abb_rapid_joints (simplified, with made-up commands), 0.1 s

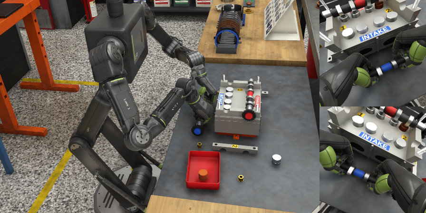R joints 26 30 -54 120 28 -87 69, 363 -46 22, -27 27 -92, 96 1 -28, 7, tips 16 31 124, 16 63 125, 7 43 73, -10 40 66, -21 39 59. L joints 22 33 -50 121 30 -79 68, 363 50 18, -26 -37 -89, -96 2 27, 7, tips 15 -31 124, 16 -62 125, 6 -43 74, -10 -41 65, -21 -39 59. Torso joints 462. Base. Camera 559 -1371 1026, -23 79 -57, 97 22 -7
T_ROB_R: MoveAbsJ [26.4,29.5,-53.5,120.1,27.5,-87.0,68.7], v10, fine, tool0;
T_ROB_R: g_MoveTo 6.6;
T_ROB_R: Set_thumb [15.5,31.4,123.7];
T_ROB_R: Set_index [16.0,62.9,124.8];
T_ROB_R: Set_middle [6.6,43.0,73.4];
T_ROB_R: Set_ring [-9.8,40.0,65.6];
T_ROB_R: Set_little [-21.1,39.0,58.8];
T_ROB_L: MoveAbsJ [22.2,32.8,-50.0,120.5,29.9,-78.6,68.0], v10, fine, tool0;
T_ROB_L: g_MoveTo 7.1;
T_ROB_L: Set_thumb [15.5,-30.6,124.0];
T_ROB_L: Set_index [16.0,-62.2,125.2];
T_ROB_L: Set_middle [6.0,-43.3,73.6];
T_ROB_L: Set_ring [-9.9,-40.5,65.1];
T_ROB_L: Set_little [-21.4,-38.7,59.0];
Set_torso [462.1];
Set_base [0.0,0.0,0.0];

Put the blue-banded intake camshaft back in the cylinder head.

T_ROB_R: MoveAbsJ [26.4,29.5,-53.6,120.1,27.5,-86.9,68.7], v10, fine, tool0;
T_ROB_R: g_MoveTo 0.0;
T_ROB_R: Set_thumb [19.6,65.1,106.6];
T_ROB_R: Set_index [22.2,30.6,107.1];
T_ROB_R: Set_middle [6.6,43.1,71.4];
T_ROB_R: Set_ring [-9.8,40.0,63.5];
T_ROB_R: Set_little [-21.2,39.1,56.8];
T_ROB_L: MoveAbsJ [22.2,32.8,-50.1,120.6,29.8,-78.7,68.1], v10, fine, tool0;
T_ROB_L: g_MoveTo 0.0;
T_ROB_L: Set_thumb [19.5,-65.4,105.8];
T_ROB_L: Set_index [22.1,-29.7,106.5];
T_ROB_L: Set_middle [6.1,-43.3,71.1];
T_ROB_L: Set_ring [-9.9,-40.5,63.1];
T_ROB_L: Set_little [-20.9,-38.8,56.9];
